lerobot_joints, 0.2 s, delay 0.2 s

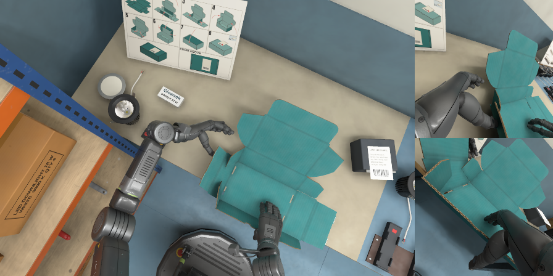R joints 17 11 -49 110 -6 -81 40, 398 4 774, 5 1 -100, 98 21 5, 96, tips 15 -12 123, 21 104 125, 4 107 125, -13 106 121, -28 104 103. L joints 33 32 -13 66 87 -66 13, 560 241 851, -13 -86 -49, -98 4 21, 94, tips 15 6 124, 21 -103 125, 4 -103 126, -13 -104 121, -28 -102 103. Torso joints 300. Base. Camera 367 205 1762, 20 10 -97, 48 -88 1
{"right_j1.pos": 17.3, "right_j2.pos": 10.5, "right_j3.pos": -49.3, "right_j4.pos": 110.3, "right_j5.pos": -6.4, "right_j6.pos": -80.7, "right_j7.pos": 40.0, "right_grip.pos": 100, "right_thumb_x.pos": 15.2, "right_thumb_y.pos": -11.8, "right_thumb_z.pos": 122.8, "right_index_x.pos": 20.7, "right_index_y.pos": 104.2, "right_index_z.pos": 124.7, "right_middle_x.pos": 3.9, "right_middle_y.pos": 106.5, "right_middle_z.pos": 125.2, "right_ring_x.pos": -12.6, "right_ring_y.pos": 106.5, "right_ring_z.pos": 121.4, "right_little_x.pos": -28.0, "right_little_y.pos": 103.8, "right_little_z.pos": 102.5, "left_j1.pos": 33.1, "left_j2.pos": 32.3, "left_j3.pos": -12.9, "left_j4.pos": 65.8, "left_j5.pos": 87.5, "left_j6.pos": -65.9, "left_j7.pos": 12.6, "left_grip.pos": 98, "left_thumb_x.pos": 15.4, "left_thumb_y.pos": 5.9, "left_thumb_z.pos": 123.9, "left_index_x.pos": 21.3, "left_index_y.pos": -103.0, "left_index_z.pos": 124.8, "left_middle_x.pos": 3.7, "left_middle_y.pos": -103.0, "left_middle_z.pos": 125.5, "left_ring_x.pos": -12.8, "left_ring_y.pos": -103.8, "left_ring_z.pos": 121.2, "left_little_x.pos": -28.3, "left_little_y.pos": -102.4, "left_little_z.pos": 103.4, "t1.pos": 299.8, "forward.pos": 0.0, "left.pos": 0.0, "turn_left.pos": 0.0}

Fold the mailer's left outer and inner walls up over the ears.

{"right_j1.pos": 20.6, "right_j2.pos": 8.1, "right_j3.pos": -47.4, "right_j4.pos": 105.3, "right_j5.pos": -0.7, "right_j6.pos": -84.8, "right_j7.pos": 37.5, "right_grip.pos": 92, "right_thumb_x.pos": 15.1, "right_thumb_y.pos": 4.5, "right_thumb_z.pos": 126.0, "right_index_x.pos": 20.8, "right_index_y.pos": 98.7, "right_index_z.pos": 126.6, "right_middle_x.pos": 4.3, "right_middle_y.pos": 102.8, "right_middle_z.pos": 125.9, "right_ring_x.pos": -12.6, "right_ring_y.pos": 100.1, "right_ring_z.pos": 121.4, "right_little_x.pos": -28.0, "right_little_y.pos": 100.3, "right_little_z.pos": 104.5, "left_j1.pos": 46.3, "left_j2.pos": 27.7, "left_j3.pos": -17.3, "left_j4.pos": 44.3, "left_j5.pos": 88.3, "left_j6.pos": -76.0, "left_j7.pos": 8.7, "left_grip.pos": 96, "left_thumb_x.pos": 16.9, "left_thumb_y.pos": 4.9, "left_thumb_z.pos": 124.8, "left_index_x.pos": 21.3, "left_index_y.pos": -102.6, "left_index_z.pos": 125.6, "left_middle_x.pos": 3.7, "left_middle_y.pos": -103.6, "left_middle_z.pos": 125.5, "left_ring_x.pos": -12.8, "left_ring_y.pos": -104.2, "left_ring_z.pos": 121.2, "left_little_x.pos": -28.3, "left_little_y.pos": -102.4, "left_little_z.pos": 102.9, "t1.pos": 299.3, "forward.pos": 0.0, "left.pos": 0.0, "turn_left.pos": 0.0}
